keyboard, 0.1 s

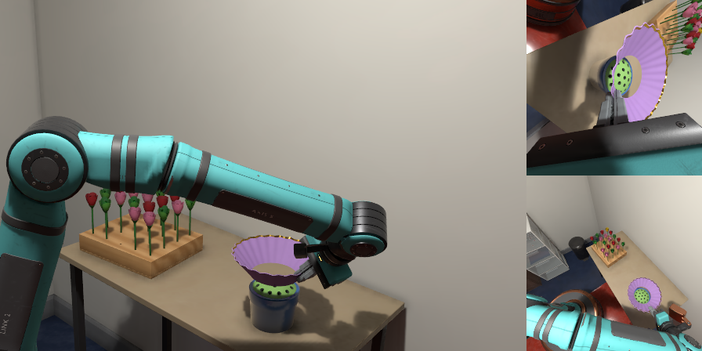R 115 573 1055, -41 74 53, -46 -67 58, 2. Base. Camera 735, 2 32 95, 100 -6 0

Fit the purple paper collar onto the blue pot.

> f6 s1 z2
